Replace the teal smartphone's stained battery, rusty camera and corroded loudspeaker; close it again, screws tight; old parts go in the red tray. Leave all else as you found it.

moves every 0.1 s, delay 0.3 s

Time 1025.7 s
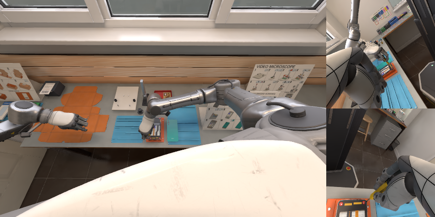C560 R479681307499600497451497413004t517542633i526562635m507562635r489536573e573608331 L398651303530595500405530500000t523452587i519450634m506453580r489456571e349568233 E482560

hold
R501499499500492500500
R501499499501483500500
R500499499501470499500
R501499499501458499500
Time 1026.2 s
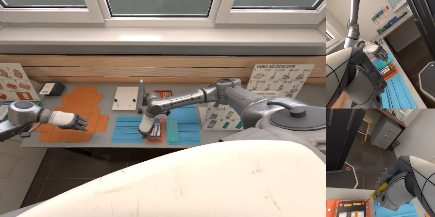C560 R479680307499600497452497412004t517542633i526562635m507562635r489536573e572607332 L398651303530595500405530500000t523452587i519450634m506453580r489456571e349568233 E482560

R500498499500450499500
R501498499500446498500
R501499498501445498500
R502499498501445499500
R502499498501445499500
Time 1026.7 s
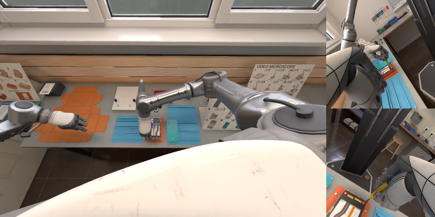C560 R479680306501600498518498402004t517542633i526562635m507562635r489536573e549600338 L398651303530595500405530500000t523452587i519450634m506453580r489456571e350568233 E482560

R502498499501445499500
R502498499501447500500
R502499499501451500500e468485497
R502499499501463499500
R502499499501476499500
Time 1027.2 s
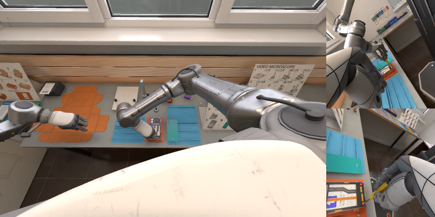C560 R480680306502600501588499452004t517542633i526562635m507562635r489536573e530596338 L399651303530595500405530500000t523452587i519450634m506453580r489456571e350568233 E482560

R502500499500488500500
hold
hold
R501499499
R500499499501500500500
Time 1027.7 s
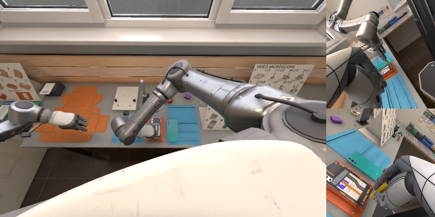C560 R480680306501600502600499509004t517542633i526562635m507562634r489536573e520591337 L399651303530595500405530500000t523452587i519450634m506453580r489456571e350569233 E482560

R499499499501500498500
R498499500501500496500
R498501500
R500503500
R502505500
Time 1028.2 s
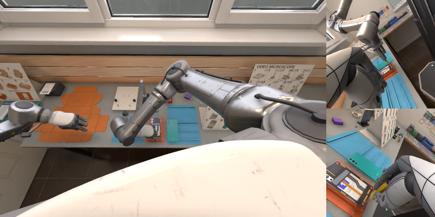C560 R480680306503600503600497509004t517542633i526562635m507562635r489536573e519591337 L399651303530595500405530500000t523452587i519450634m506453580r489456571e350569233 E482560

R502504500
R501502499
hold
hold
hold
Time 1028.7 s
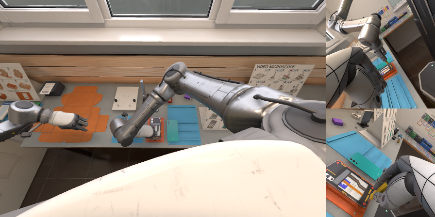C560 R479682307505600503599495509004t517542633i526562635m507562635r489536573e517592335 L399651303530595500405530500000t523452587i519450634m506453580r489456571e350569233 E482560

R501500499
R501501500
R501502500
hold
R502501499
hold
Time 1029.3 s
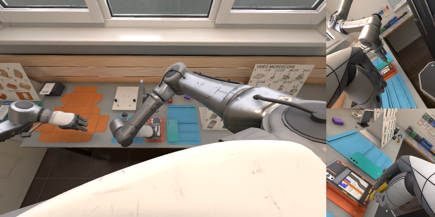C560 R479683307505600503599495509004t517542633i526562635m507562635r489536573e517592335 L399651303530595500405530500000t523452587i519450634m506453580r489456571e350569233 E482560

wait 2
R501501499
hold
R501501499500505500500
R501501500500515500500
R501501500500528500500
R502501500499540500500
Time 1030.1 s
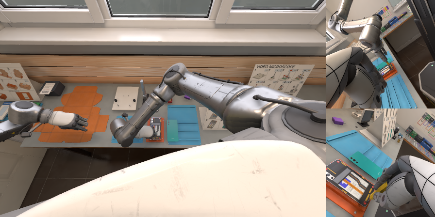C560 R479683307505600504600495509004t517542633i526562635m507562634r489536573e518593335 L399651303530595500405530500000t523452587i519450634m506453580r489456571e350569233 E482560

R502501501500547501500
R502501500500550501500
R502502500500550501500
R502501500500550501500
R502501500500550501500
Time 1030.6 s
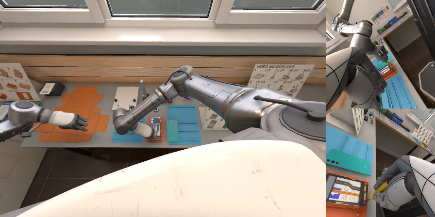C560 R479683307506600501586496449004t517542633i526562635m507562634r489536573e530598336 L399651303530595500405530500000t523452587i519450634m506453580r489456571e350569233 E482560

R502501500500551501500
R502501500501551501500
R503501500501551501500
R503501500501545502500
R502501500500535502500
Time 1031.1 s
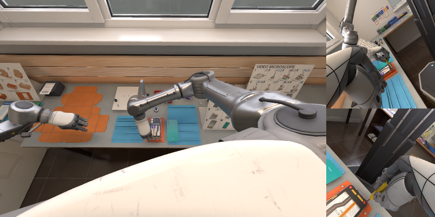C560 R479683307504600497513497401004t517542633i526562635m507562634r489536573e554605336 L399651303530595500405530500000t523452587i519450634m506453580r489456571e350569233 E482560

R502501499500523501500
hold
R501501499500503501500
R501501500
hold
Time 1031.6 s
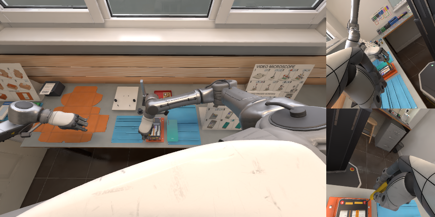C560 R479683307501600497453498412004t517542633i526562635m507562634r489536573e571609331 L398651303530595500405530500000t523452587i519450634m506453580r489456571e349569233 E482560

R502498499
R502496499
R501494500
R501492500
R501493499
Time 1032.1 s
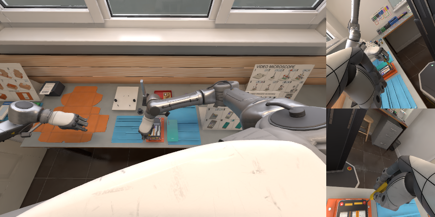C560 R479683306501600497452497412004t517542633i526562635m507562635r489536573e572609330 L398651303530595500405530500000t523452587i519450634m506453580r489456571e349569233 E482560

hold
hold
hold
hold
R501499500500493500500
